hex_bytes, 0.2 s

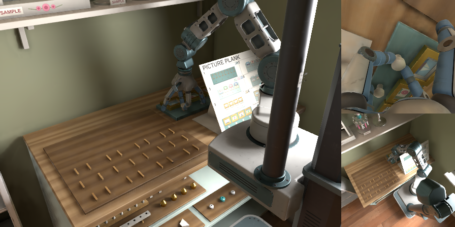R 40 593 1172, -3 99 12, -31 -12 94, 21, tips 0 -20 156, 97 0 156, 0 20 156, -97 0 156. Base. Camera 645, -2 48 88, 100 4 0

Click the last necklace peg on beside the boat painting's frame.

8027F4856800800800F63800800800800800800800800800800800800800800800
